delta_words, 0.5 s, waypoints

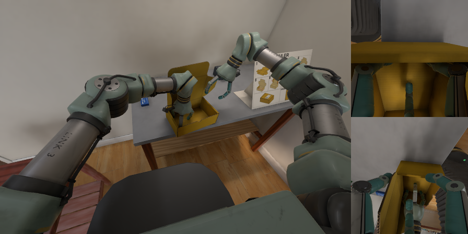R 201 365 527, -37 93 -4, -3 -5 -100, 78, tips 0 -48 147, 40 23 146, -40 23 146. L 28 485 429, -5 100 4, -82 -7 57, 77, tips 0 47 146, 40 -23 146, -40 -24 146. Base. Camera 504, 0 73 68, 100 0 0

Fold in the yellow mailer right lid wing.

R left 36 near 53 cw 6 tipleft 10 close 2t500504499i500500500m500500500 L down 10 tipaway 1 open 1i501496503m501500501 B500500500
